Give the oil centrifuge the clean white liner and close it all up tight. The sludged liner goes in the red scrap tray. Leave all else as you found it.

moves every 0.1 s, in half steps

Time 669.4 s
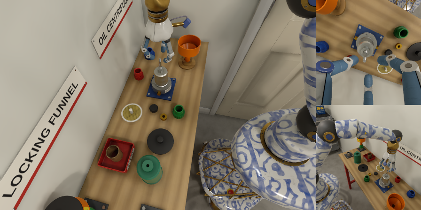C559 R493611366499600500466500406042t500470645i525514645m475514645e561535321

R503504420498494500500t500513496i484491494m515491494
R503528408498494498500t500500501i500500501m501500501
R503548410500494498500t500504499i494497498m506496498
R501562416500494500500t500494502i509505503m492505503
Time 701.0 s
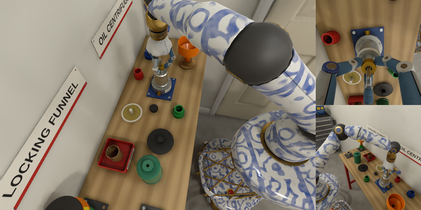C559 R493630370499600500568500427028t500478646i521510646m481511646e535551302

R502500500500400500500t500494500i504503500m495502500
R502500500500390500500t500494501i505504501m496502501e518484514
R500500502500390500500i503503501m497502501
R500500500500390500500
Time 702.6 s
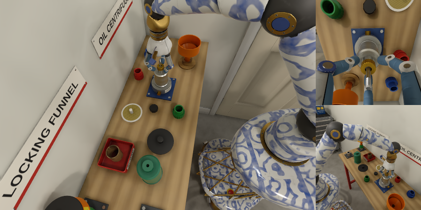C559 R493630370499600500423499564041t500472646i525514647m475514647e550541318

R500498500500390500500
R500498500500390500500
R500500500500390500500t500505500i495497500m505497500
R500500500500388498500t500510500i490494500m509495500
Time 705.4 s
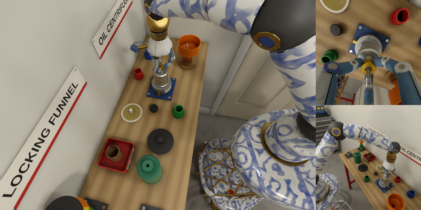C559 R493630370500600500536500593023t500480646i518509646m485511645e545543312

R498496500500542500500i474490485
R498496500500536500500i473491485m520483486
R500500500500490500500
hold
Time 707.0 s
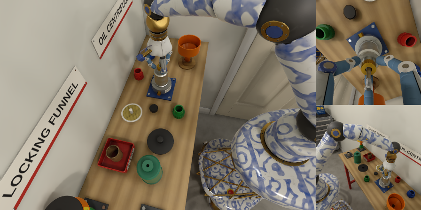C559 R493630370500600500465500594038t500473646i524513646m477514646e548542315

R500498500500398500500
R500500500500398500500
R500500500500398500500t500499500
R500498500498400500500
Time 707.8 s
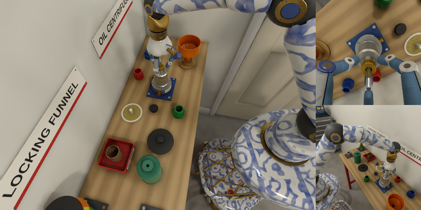C559 R493630370500600500405500469041t500472646i525514646m476515646e554540322

R500500500500400500500
R500498500500398500500
R500498500500398500500
R502500500500408500500t500503500i497499500m502498500
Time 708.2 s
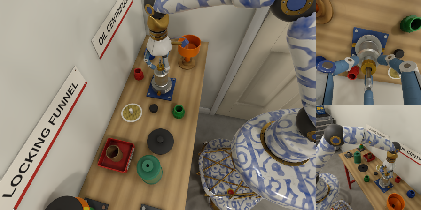C559 R493629370500600500452500412041t500472646i525514646m476515646e556540326

R500500500500440500500t500508500i493496500m507496500
R500500500500472500500t500511500i490494500m509494500
Rt500503499i496497499m504497499
R500500500500498500500t500508496i488493494m512493494
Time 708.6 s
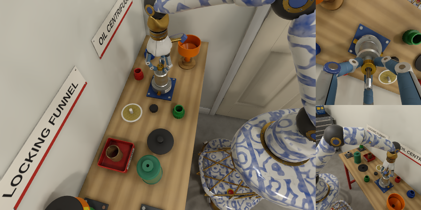C559 R493629370500600500471500404027t500479646i519511647m480511647e557540327

Rt500514492i481489488m520489488
R500498500t500512494i484491491m517491491
Rt500511495
hold
R502496500
R502494500
hold
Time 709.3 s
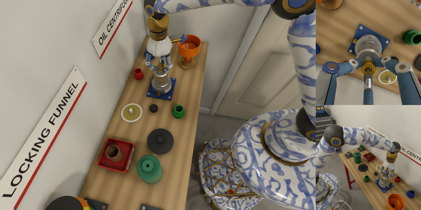C559 R493630370500600500471500404024t500480645i517510645m482510645e557540327

Rt500513494i483490490m518490490
Rt500515493i480489488m521489488
Rt500517492i478487486m523487486
R502494500500512500500t500516492
R502494500500528500500
R502494500500538500500
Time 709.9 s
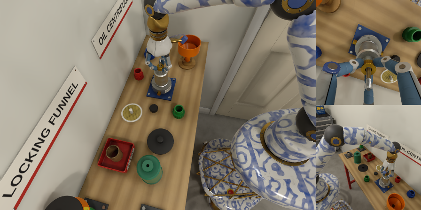C559 R493630370500600500462500407023t500481645i518509645m483511645e557540327

R502494500500542500500
R502494498500544500500
R502494500500544500500i477490486
R502494500500544500500
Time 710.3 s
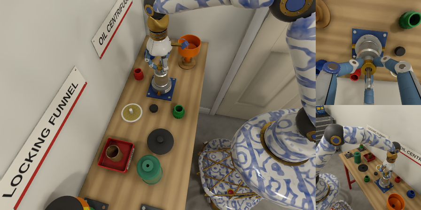C559 R493630370500600500435500424023t500481645i518509645m483511645e556540325

R502494500500542500500i476490486m520485486
R502494500500542500500
R502494500500544500500
R502494498500544500500
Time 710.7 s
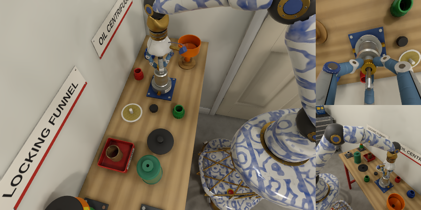C559 R493630370500600500414500448023t500481645i519507645m484513645e555540324

R502494498500542500500i475493486m519482486
R500498500500484500500i474494486m517480486
hold
R502498500i474495486m517479486
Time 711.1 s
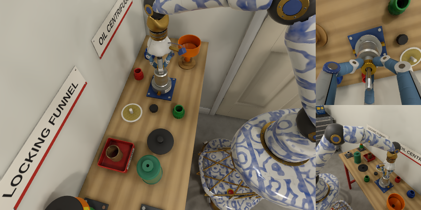C559 R493630370500600500414500449023t500481645i518508645m484512645e555540324

hold
hold
R500498500500510500500t500519490i471492483m522479483
R500498500500520500500m523478482
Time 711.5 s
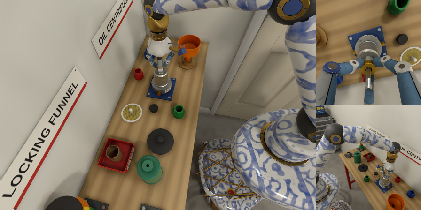C559 R493630369500600500412500453023t500481645i518508645m484512645e555540324

R500498500500524500500i470492482
R500498500500524500500m522476482
R500498500500524500500
R500498500500524500500i469494482m521475482
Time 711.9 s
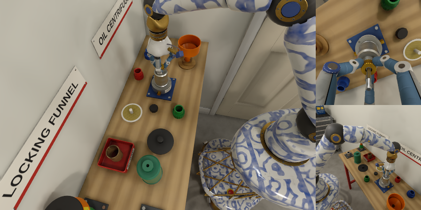C559 R493630370500600500405500468023t500481645i518507645m485513645e554540323

R502498500500526500500
R502498500500524502500i468496482m520474482
R500498500500516500500
Ri467497482m519472482
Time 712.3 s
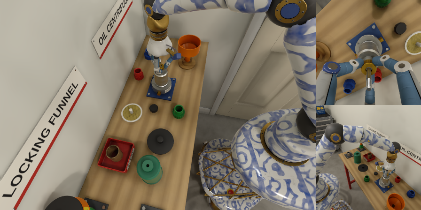C559 R493630370500600500402500481023t500481645i519506645m485513645e554540322

hold
hold
R500498500500486502500t500510495i482497492m511485491
R500498500500472502500t500501500i500499500m501500500
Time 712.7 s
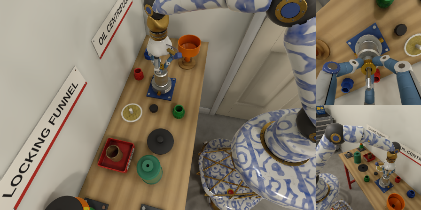C559 R493630370499600500404499473023t500481645i519506645m485513645e554540323

R502498500500470500500t500499500i501500500m500501500
R502496500500476500500
R500486500500486500500t500499499m500500499
R500468500i500500499m500501499
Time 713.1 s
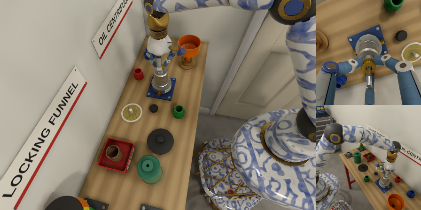C559 R493628370500600500409500459028t500479645i521507646m483514646e555540323

R500444500t500491501i506505500m493503500
R502426498t500485502i512510501m486505501
R500428486t500480501i516512501m482507501
R496442468t500480501i516512501m481508501
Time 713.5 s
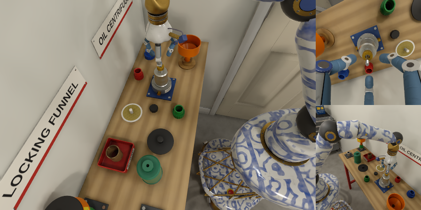C559 R493613368499600500409499459058t500462646i533517646m469520646e558537321

R493458438t500482500i515511500m483508500
R489470410
R487484394
R487492392m497501500
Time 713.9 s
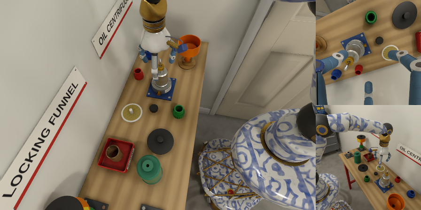C559 R491608348499600500409500459087t500448646i544526646m456526646e562532312

R487498392
R487504390
R487508392
R487510392
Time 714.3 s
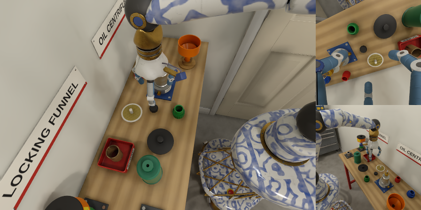C559 R488609324500600501409500459088t500448646i545526646m455526646e565529304

R485512392
R485516392
R487518392
R487520394
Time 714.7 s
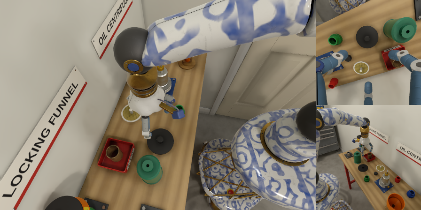C559 R486612300500600500409500459088t500448646i545526646m455526646e565528298

R487524394
R487528396
R487532404
R489536416500500502500
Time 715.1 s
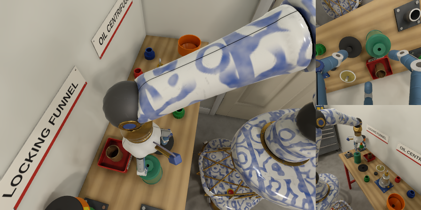C559 R483619279500600500409500459088t500448646i545526646m455526646e560531292

R493534444
R496526470
R498514490
R500504498
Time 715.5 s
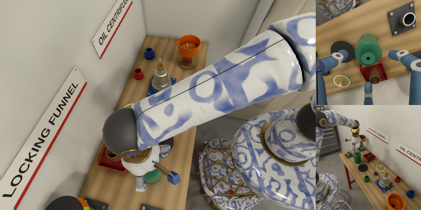C559 R482624273499600500409500459088t500448646i545526646m455526646e557532289

hold
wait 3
R500500500
R500502500
hold
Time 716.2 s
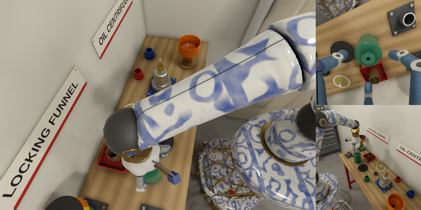C559 R482624273499600500409499459088t500448646i545526646m455526646e557532289

hold
hold
R500514502
R500530502
R498552502
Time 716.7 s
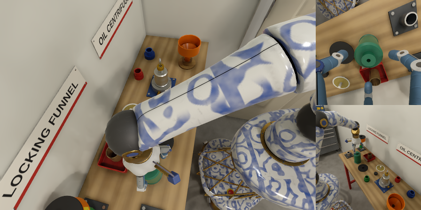C559 R482627273499600500409499459088t500448646i545526646m455526646e556533289

R500566500t500503500i497498500m503498500
R500558500t500509500i493496500m508496500
R500538500t500512500i489494500m511494500
R500520500t500504500i495497500m505497500
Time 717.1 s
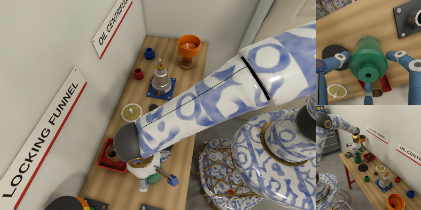C559 R482639273499600500409500459075t500455646i540523646m461523646e551536288

Rt500516497i479488495m520488495
R500502500t500530490i463478484m535479484
Rt500541483i453472472m545474473
Rm544475474
Rt500538485i455472474m543475475
R500498500t500536486i456472475m542476476
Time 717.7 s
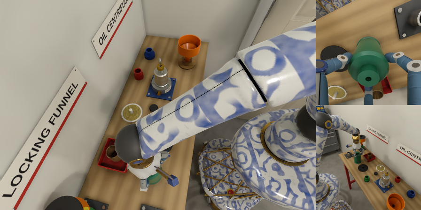C559 R482640273499600500409499459068t500458646i537522646m465521646e551536288

R500486500i457473476m541476477
R500470504
R502446516
R506432534498502500500t500535487i458473477m541476478
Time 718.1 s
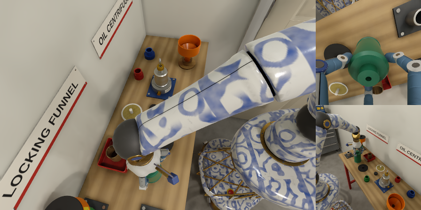C559 R482634274499600500409499459068t500458646i537522646m465521646e554534289

R507424556
R509424574500502500500
R511430584500504500500
R513436590500506500500
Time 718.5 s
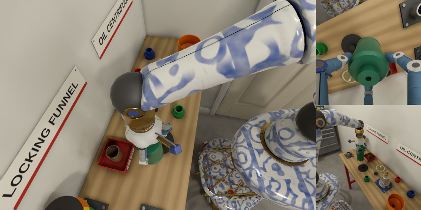C559 R484619289499600499408498461068t500458646i537522646m465521646e562530294

R511440592
R511444594502504498500
R513446594502504498500i459472477m540477479
R513448594500504500500
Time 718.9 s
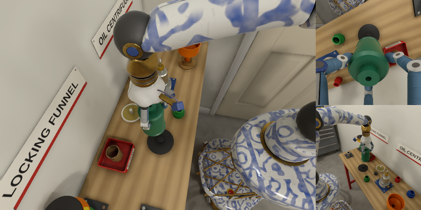C559 R486606309499600499407499464068t500458646i537522646m465521646e566528299

R513450596500504500500
R511452598502504500500
R511454598502504500500
R513456598500506498500
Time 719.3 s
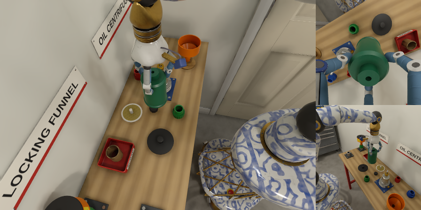C559 R489596331499600499406499467068t500458646i537522646m465521646e566528305

R513460600
R513464602502504500500
R513466602502504500500
R513472600500504500500
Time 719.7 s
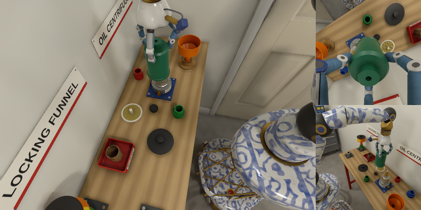C559 R491589350499600500405499470068t500458646i537522646m465521646e562532313

R511486592500504500500
R509502578502504500500
R505524546502504500500
R502546520502504500500
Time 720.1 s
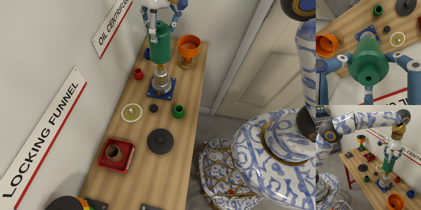C559 R493588369500600499404499472068t500458646i537522646m465521646e558537321

R500570506
R500590500500502500500
R500596498
R500588498i459472477m539476479
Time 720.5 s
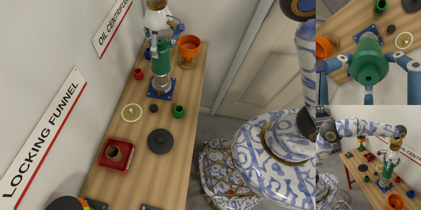C559 R493605370500600499403500474068t500458646i537522646m465521646e558537321

R500564500
R500538500
R502516498
hold
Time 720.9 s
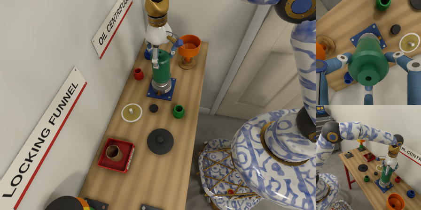C559 R493618370500600500403500474068t500457646i537522646m465521646e556538322

R500496500
hold
R500498500
R500502500
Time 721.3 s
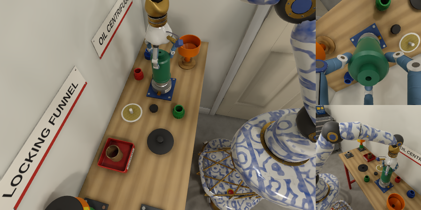C559 R493618370500600500403500474068t500457646i537522646m465521646e556538322

R500506500
R500508500
R500508498
R500510498
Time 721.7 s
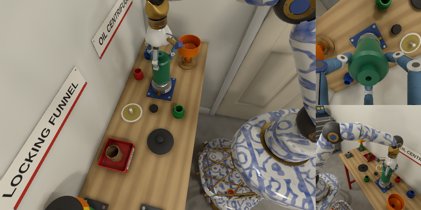C559 R493620370500600500403500474068t500457646i537522646m465521646e556538322

R500510500
R500508500
R500508500
R500508500
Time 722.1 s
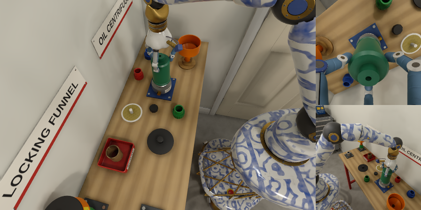C559 R493623370500600500403500474068t500457646i537522646m465521646e555539322

R500508500i459471476m538475479
R500508500
R500508500
R502508500
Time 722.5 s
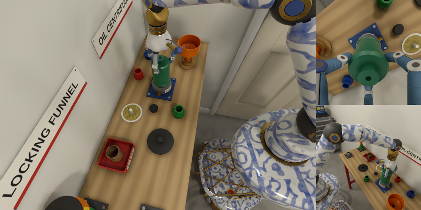C559 R493625370500600500403500474068t500457646i537521646m465520646e555539323

R502508500
R500508500
R500508500
R500508500
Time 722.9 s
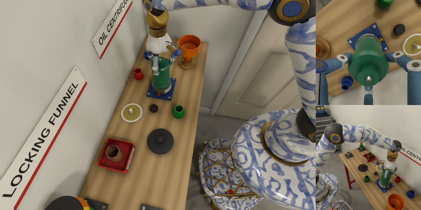C559 R493627370500600500403500474068t500457646i537521646m465520646e554540323

R502510500
R502510500
R500508500
R500510500
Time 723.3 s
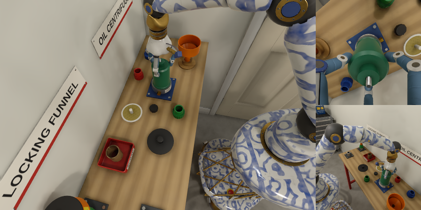C559 R493629370499600500403499474068t500457646i537521646m465520646e554540323

R500498500
hold
hold
hold
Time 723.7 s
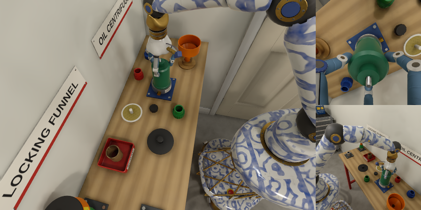C559 R493629370500600500403500474068t500457646i538521646m465520646e554540323

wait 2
Rt500534488i459473478m536476481
R500500500500496500500t500517496i479485493m519488494
R500500500500494500500t500499500i500500501m500500501
R502500500500492500500i501500500m499500500
R502498500500492500500t500499500i501501500m499501500
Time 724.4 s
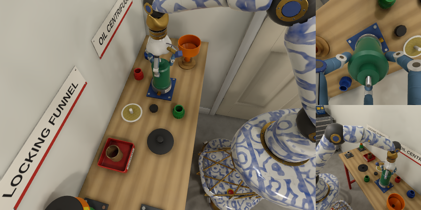C559 R493629370499600500404499470072t500455646i539522647m464521646e554540323

R500488500t500499500i501500500m499501500
R500470500t500497500i502501500m498501500
R502446500t500492500i507503500m492505500
R500428498t500502501i498499500m502499500
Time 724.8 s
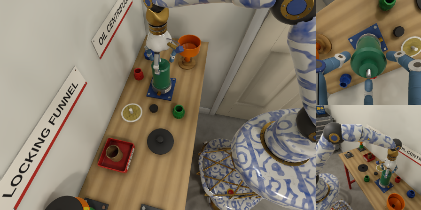C559 R493622370499600500405499469078t500452646i542524647m461523646e556539322

R496438490t500510501i491495500m506496500
R492460476m510494500
R485492452500502500500i494497500m501499500
R479522430500504500500t500515496i481489494m519488494
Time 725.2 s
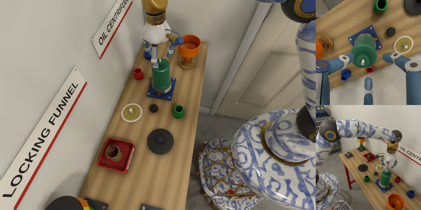C559 R491614364499600500405499469062t500461647i534520647m466520646e557536319

R477548420t500503500i498499500m501499500
R477566420500502500500t500507498i492495498m508495498
R479578428500502500500t500496502i505503503m495503503
R481586438500504500500
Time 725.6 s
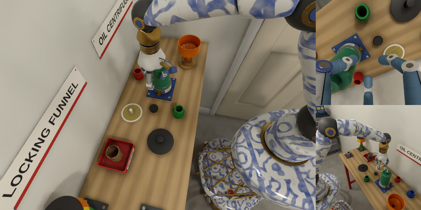C559 R486627347500600500404500471046t500468645i526515645m473515645e555536313

R485588452
R488584464498502502500i502501500
R492564480498502502500
R498540494
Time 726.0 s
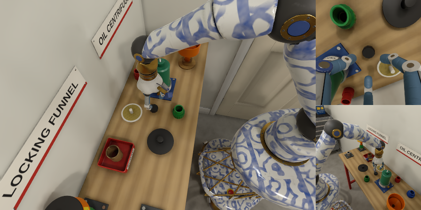C559 R484645339499600500404499473053t500465647i530517647m470517647e549540312

R502518500
R502506500
R500500500
hold
R500500500
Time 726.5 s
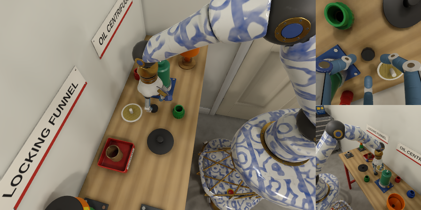C559 R484647339499600499404499473053t500465647i530517646m470517647e548541313

R500512502
R498526504
R498548504
R500564502t500504500i498499500m503498500
